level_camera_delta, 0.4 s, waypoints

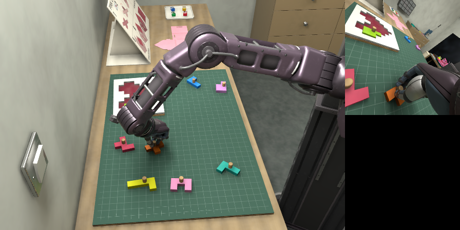R -62 753 713, 0 100 0, 59 0 81, 6, tips 13 27 105, 21 45 106, 6 48 106, -8 34 55, -18 33 50. Base. Camera 788, 0 67 74, 100 1 0

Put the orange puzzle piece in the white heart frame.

R500486500500500500494t500505498i499499499m499497499r500500498l501501497 B500500500
